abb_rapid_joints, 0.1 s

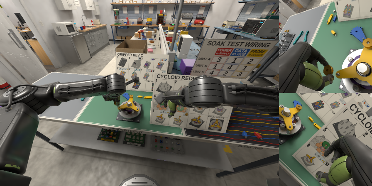R joints 95 49 -78 139 68 -93 81, 379 -131 1050, 0 0 -100, 99 11 0, 25, tips 15 19 124, 15 75 125, 7 44 74, -10 40 66, -21 39 59. L joints 89 32 -85 114 56 -111 112, 474 136 998, 1 0 -100, -79 -61 -1, 10, tips 16 -29 124, 15 -64 126, 7 -45 63, -10 -43 56, -22 -41 51. Torso joints 419. Base. Head 0 41. Camera 107 0 1395, 75 0 -66, 0 -100 0
T_ROB_R: MoveAbsJ [95.2,49.2,-77.8,139.0,67.6,-93.1,80.8], vmax, fine, tool0;
T_ROB_R: g_MoveTo 25.2;
T_ROB_R: Set_thumb [14.8,19.0,124.2];
T_ROB_R: Set_index [15.3,74.5,125.2];
T_ROB_R: Set_middle [6.7,43.8,73.7];
T_ROB_R: Set_ring [-10.1,39.9,66.1];
T_ROB_R: Set_little [-21.2,39.0,59.3];
T_ROB_L: MoveAbsJ [88.6,32.2,-85.2,114.5,56.1,-110.9,112.4], vmax, fine, tool0;
T_ROB_L: g_MoveTo 10.4;
T_ROB_L: Set_thumb [15.7,-28.7,124.0];
T_ROB_L: Set_index [15.0,-63.8,126.1];
T_ROB_L: Set_middle [6.7,-44.6,62.8];
T_ROB_L: Set_ring [-10.0,-42.6,56.1];
T_ROB_L: Set_little [-21.8,-41.3,51.0];
Set_torso [418.5];
Set_base [0.0,0.0,0.0];
Set_head [0.1,41.3];

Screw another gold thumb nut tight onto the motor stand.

T_ROB_R: MoveAbsJ [95.2,49.2,-77.8,139.0,67.5,-93.1,80.9], vmax, fine, tool0;
T_ROB_R: g_MoveTo 24.9;
T_ROB_R: Set_thumb [14.8,19.6,124.0];
T_ROB_R: Set_index [15.1,75.4,125.8];
T_ROB_R: Set_middle [6.6,43.9,73.4];
T_ROB_R: Set_ring [-10.1,40.0,66.3];
T_ROB_R: Set_little [-21.0,39.0,58.9];
T_ROB_L: MoveAbsJ [90.3,28.8,-88.7,112.1,58.4,-111.3,118.7], vmax, fine, tool0;
T_ROB_L: g_MoveTo 0.0;
T_ROB_L: Set_thumb [15.7,-40.7,121.0];
T_ROB_L: Set_index [18.0,-48.8,122.1];
T_ROB_L: Set_middle [6.6,-44.6,62.8];
T_ROB_L: Set_ring [-10.1,-42.8,56.0];
T_ROB_L: Set_little [-21.4,-41.3,50.9];
Set_torso [419.8];
Set_base [0.0,0.1,0.0];
Set_head [0.2,41.3];
